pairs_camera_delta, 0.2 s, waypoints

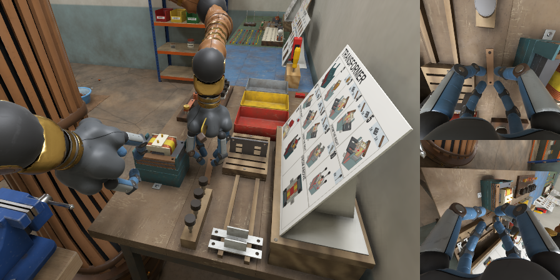R -185 50 550, 17 19 97, 81 -59 -3, 35, tips 0 -27 179, 28 0 179, 0 28 179, -28 0 178. L -3 50 763, 0 82 58, -81 34 -48, 33, tips 0 26 179, 26 0 179, 0 -26 179, -26 0 178. Base. Camera 542, 0 -82 -58

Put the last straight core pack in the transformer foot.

R: grip=-1 thumb thumb_x=+0 thumb_y=+0 thumb_z=+0 index index_x=+0 index_y=+0 index_z=+0 middle middle_x=+0 middle_y=+0 middle_z=+0 ring ring_x=+0 ring_y=+0 ring_z=+0 | L: position x=+0 y=+0 z=+0 rotation rx=-0.3 ry=-1.2 rz=-1.0 grip=-1 thumb thumb_x=+0 thumb_y=+0 thumb_z=+0 index index_x=+0 index_y=+0 index_z=+0 middle middle_x=+0 middle_y=+0 middle_z=+0 ring ring_x=+0 ring_y=+0 ring_z=+0 | base forward=+0 left=+0 turn_left=+0.0
